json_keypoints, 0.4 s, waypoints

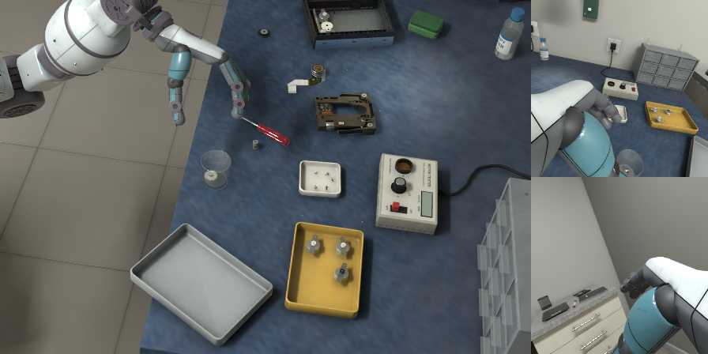R 637 -98 267, 13 87 -48, 93 5 35, 119, tips 21 -14 152, 30 130 154, 6 130 155. L 248 735 142, 68 -10 -73, -19 -98 -4, 86, tips 21 -5 154, 30 -111 155, 6 -112 154. Camera 1332 346 1296, -59 28 -76, 36 93 7
{"right": {"points": [621.2, -202.1, 324.8, 572.1, -101.8, 242.5, 701.9, -94.3, 291.6], "thumb": [21.3, -13.5, 151.9], "index": [30.0, 129.5, 153.6], "middle": [5.7, 130.2, 154.5]}, "left": {"points": [166.4, 746.6, 229.3, 237.7, 682.6, 139.7, 257.6, 786.6, 144.0], "thumb": [21.5, -5.0, 153.6], "index": [29.7, -111.2, 155.0], "middle": [5.9, -111.6, 154.4]}}

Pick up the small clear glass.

{"right": {"points": [621.8, -201.7, 324.4, 572.7, -101.5, 242.2, 702.5, -94.0, 291.2]}, "left": {"points": [166.9, 754.7, 202.8, 237.0, 692.0, 111.1, 250.4, 797.9, 111.1], "thumb": [21.7, -3.9, 153.5], "index": [29.8, -111.6, 155.0], "middle": [5.9, -111.9, 154.4]}}
